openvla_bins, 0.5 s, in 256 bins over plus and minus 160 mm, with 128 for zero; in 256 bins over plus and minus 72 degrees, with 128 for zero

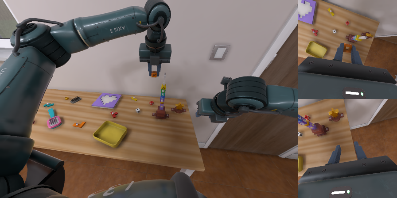R 231 66 411, 9 37 92, 99 7 -13, 42. L 23 -116 442, 1 53 85, 100 5 -4, 23. Base. Head 16 38. Camera 497, 0 -79 -61

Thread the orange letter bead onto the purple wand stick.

128 128 128 128 128 128 97 156 113 124 127 132 131 45 128 128 128 128 128
